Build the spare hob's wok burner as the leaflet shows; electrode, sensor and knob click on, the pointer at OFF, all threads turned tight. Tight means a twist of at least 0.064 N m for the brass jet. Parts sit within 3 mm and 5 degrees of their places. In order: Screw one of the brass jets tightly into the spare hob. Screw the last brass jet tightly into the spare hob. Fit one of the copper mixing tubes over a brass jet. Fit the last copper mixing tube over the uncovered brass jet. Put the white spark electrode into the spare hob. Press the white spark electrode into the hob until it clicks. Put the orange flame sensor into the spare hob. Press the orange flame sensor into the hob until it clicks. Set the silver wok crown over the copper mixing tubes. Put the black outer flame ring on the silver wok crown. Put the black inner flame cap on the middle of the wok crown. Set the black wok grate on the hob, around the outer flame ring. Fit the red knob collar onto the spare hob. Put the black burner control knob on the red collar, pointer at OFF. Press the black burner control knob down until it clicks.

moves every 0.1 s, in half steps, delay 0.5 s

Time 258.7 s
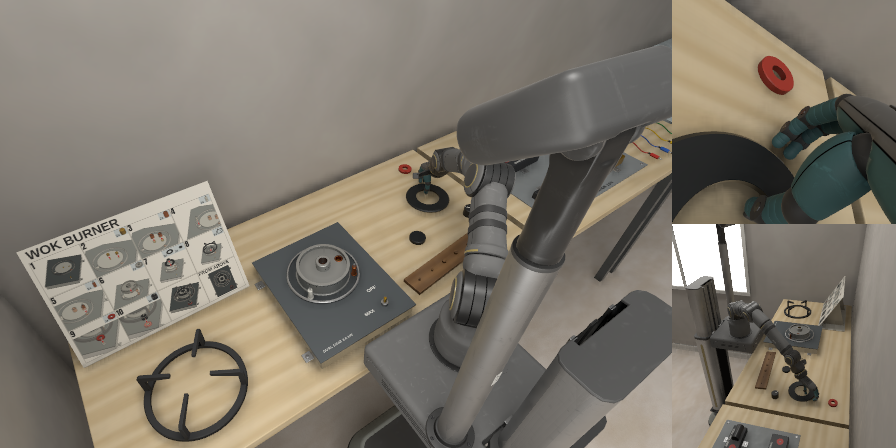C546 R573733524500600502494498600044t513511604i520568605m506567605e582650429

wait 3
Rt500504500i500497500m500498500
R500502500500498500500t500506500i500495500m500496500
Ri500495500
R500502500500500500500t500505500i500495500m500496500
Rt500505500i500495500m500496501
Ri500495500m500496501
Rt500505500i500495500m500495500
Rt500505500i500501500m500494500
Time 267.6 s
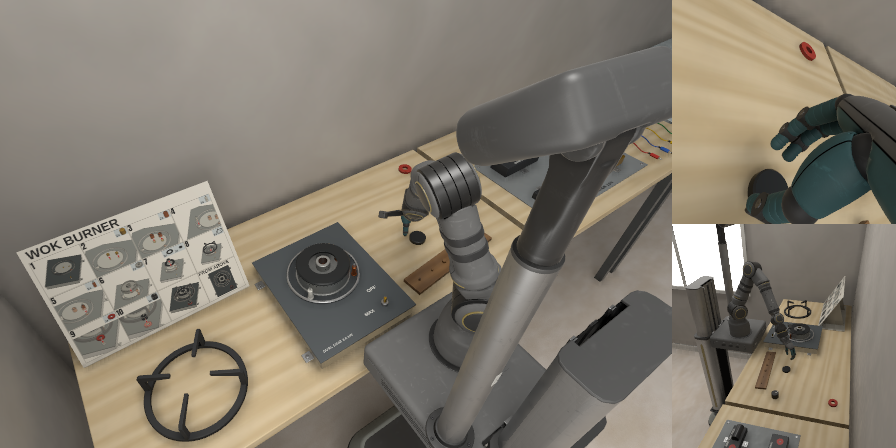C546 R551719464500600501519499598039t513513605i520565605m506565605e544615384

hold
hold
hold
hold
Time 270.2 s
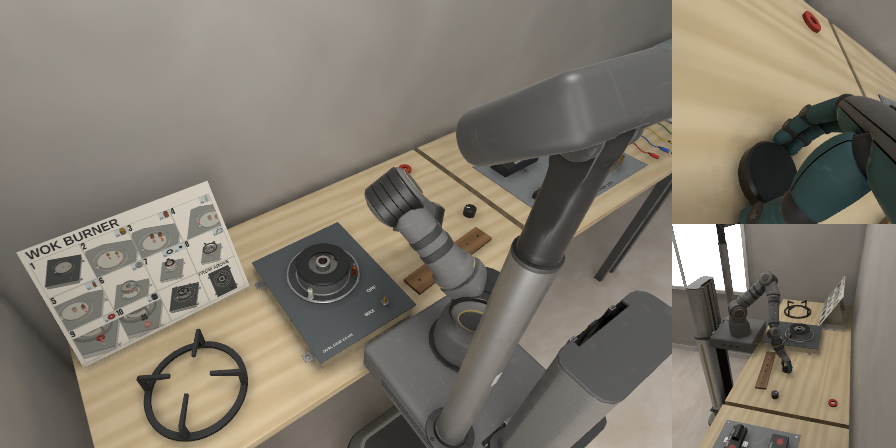C546 R560733467500600502519498598053t513505604i520571605m506572605e526631395

Rt500501500i499500500m499500500
Rt501509500i499497500m500498500
R502500501t501517498i499494499m500494498
R500496500t502524497i499490498m500491497
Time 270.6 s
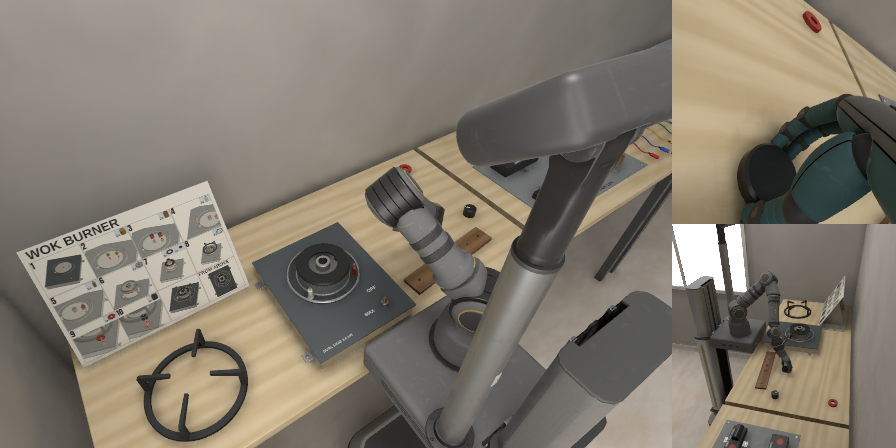C546 R559733467500600502519498598046t512507604i520565605m506566605e526631395

R499492502t502522497
R497486501t501523497i499488498m500489498
R488478492500498500500
R473470483500494500500m500489497
R447462471500488500500
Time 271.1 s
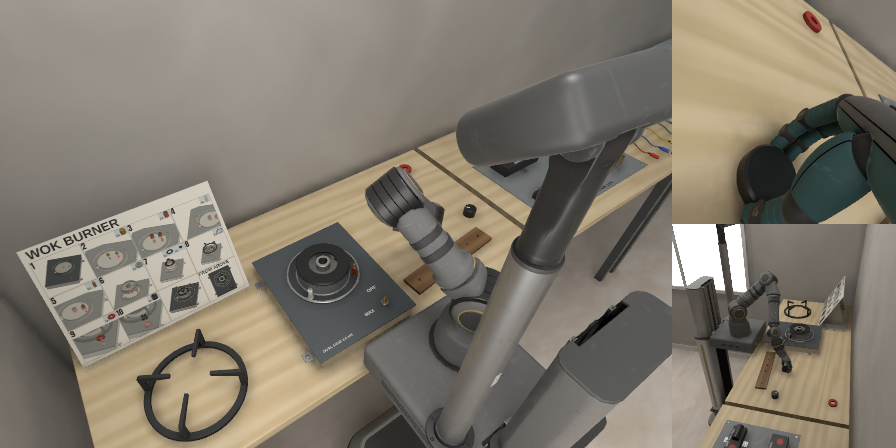C546 R559733467500600502519498598044t512508604i520564605m505564605e526631395

R425458458500484500500
R406452451500480500500
R395450446500478500500
R389450445500476500500
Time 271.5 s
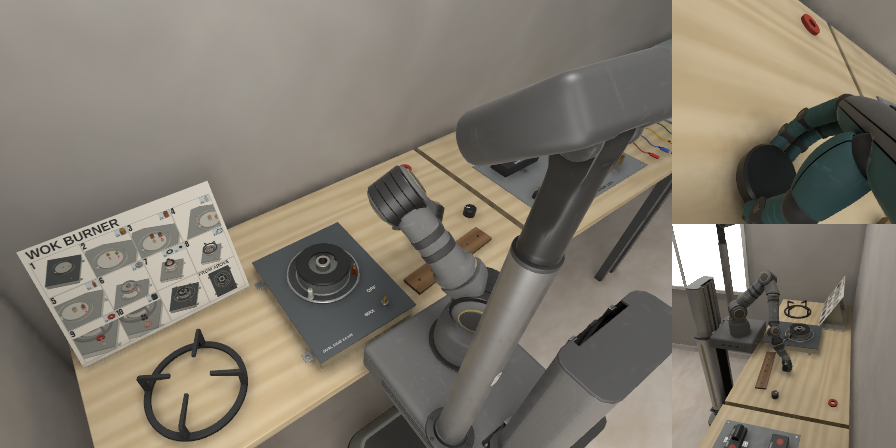C546 R559732467500600502519498598042t512509605i520563605m505564606e528629393

R385452444498476499500
R387452440498476499500
R391452435498476499500e572470459
R394454430499476502500e568476468
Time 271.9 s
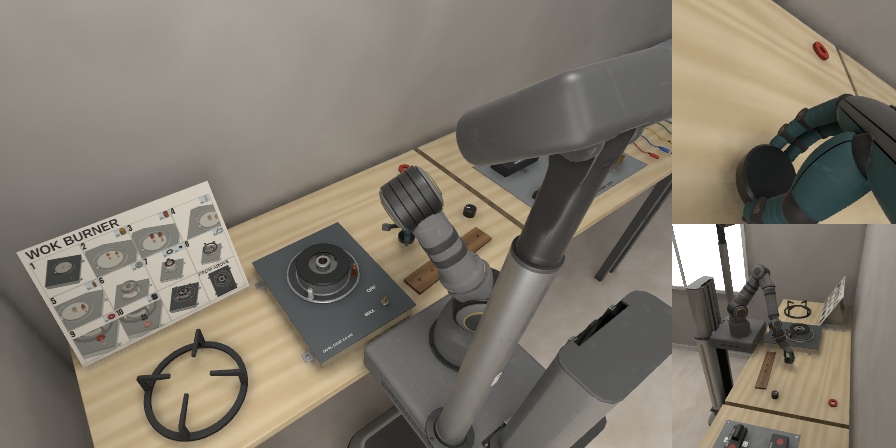C546 R548725460500600503511497599042t512509605i520563605m505563605e532621382

R394458426499476502500e561482478
R392466425500474500500e541490484
R389474426500474500500e522496491
R396480431500476500500e503500493
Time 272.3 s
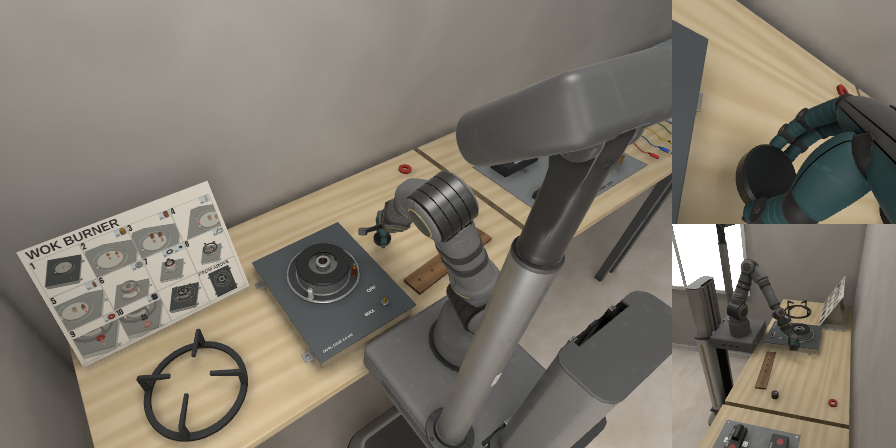C546 R529716451500600503497497600042t512509605i520563605m505563605e542614369

R404484441499478502500
R426490456497484501500
R449494472497488501500
R474496485
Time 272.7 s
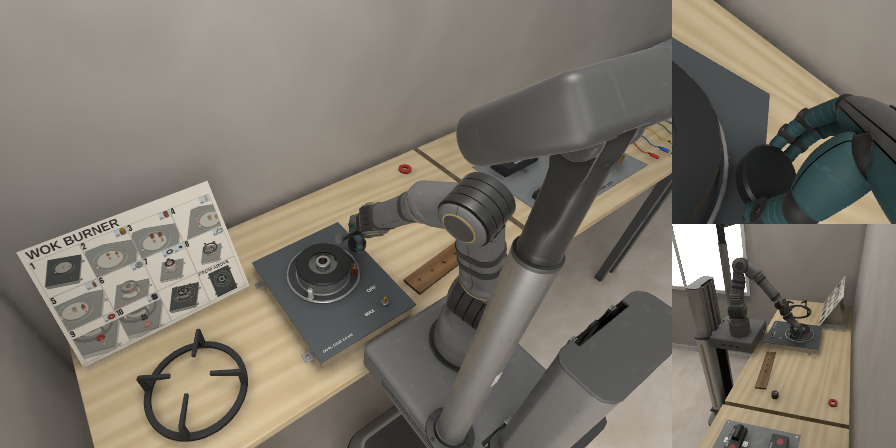C546 R511709439500600503483497599042t512509605i520563605m505563605e552611364

R487498494500496500500
hold
hold
hold
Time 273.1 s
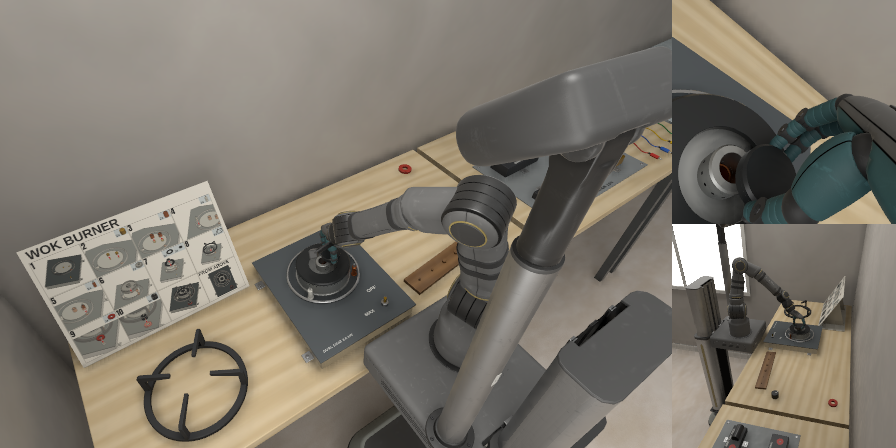C546 R494706428499600503471497596042t512509605i520563605m505563605e552611363

hold
hold
R503502504499500502500
R504506506498500504500
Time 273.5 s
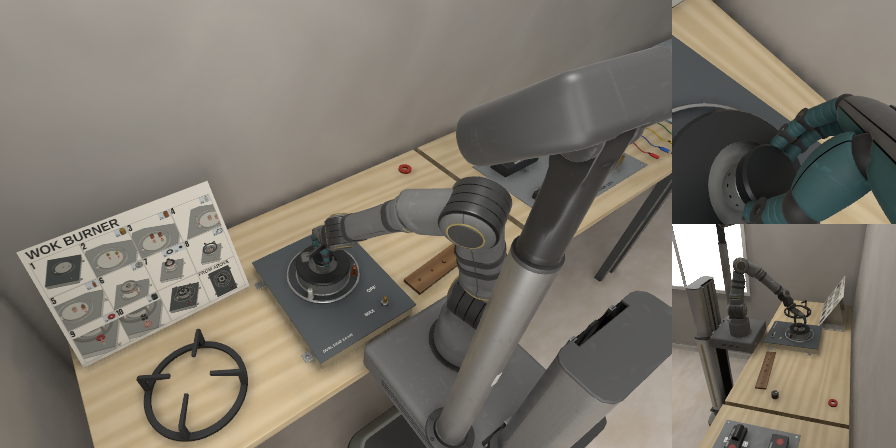C546 R491706426500600502468498595042t512509605i520563605m505563605e551611363

R505512509497500505500
R502518510496500505500t503523496
R503520508496500505500
R502522505
R501518503
R501514503
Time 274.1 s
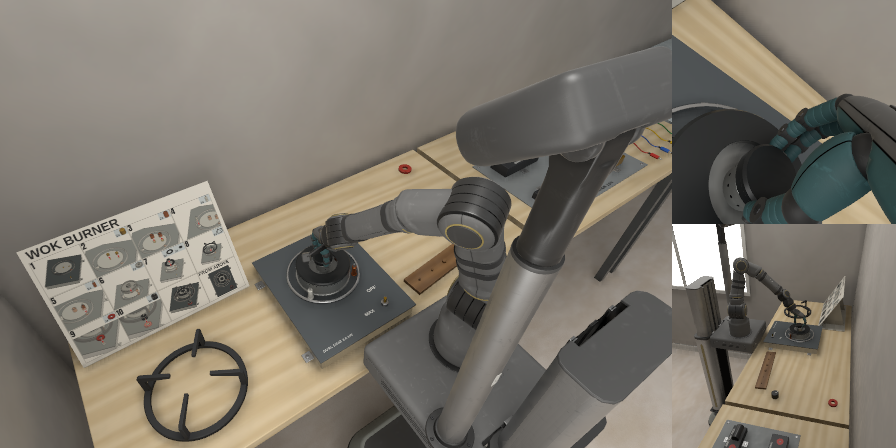C546 R491707426498600502468498595042t512509605i520563605m505563605e551611363

hold
hold
hold
R502502501t500518498i499491499m500493499
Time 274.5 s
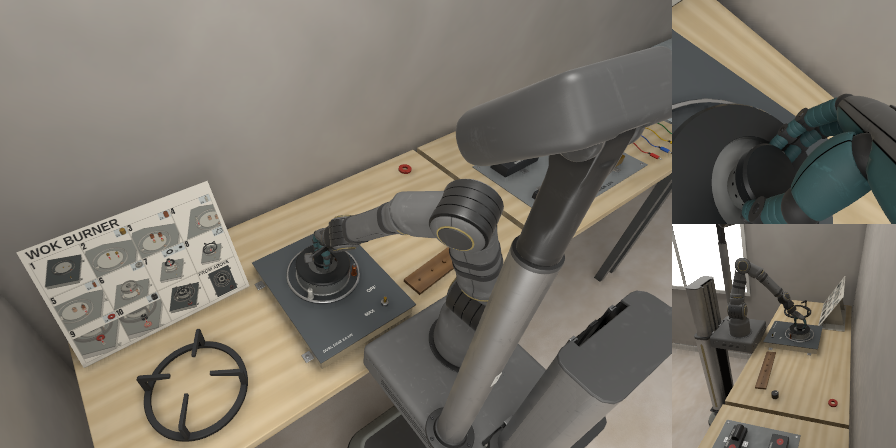C546 R491710427496600500468499595042t513509605i520563605m505563605e548612363

R503502499t500506500i500497500m500498500
Rt500499500i500501500m500501500
R502502496t500499500i500501500
R502502496t500498500i500502500m500501500
Rt500498500i500502500m500502500
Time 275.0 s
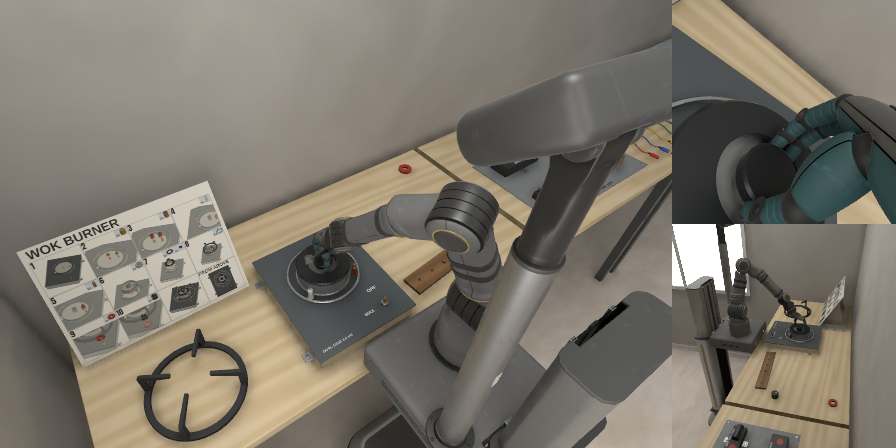C546 R491711427496600500468499595042t513508605i520563605m505563605e546613362

R503496499t500495500i500507500m500507500
R502492501t500497500m500507500
R502484501i499505500m500505500
R496480498500498500500
